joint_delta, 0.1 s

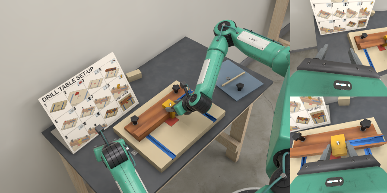R joints 85 36 -109 123 -150 97 118, 572 -176 916, 69 -31 -66, -41 -91 -1, 50. L joints 49 36 -34 98 -116 71 -9, 719 185 1019, 53 -52 -67, -71 -70 -2, 70. Torso joints 637. Base. Camera 251 758 2013, 31 -62 -72, -93 -37 -7

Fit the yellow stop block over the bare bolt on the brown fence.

R500500500500500500500513 B500500500
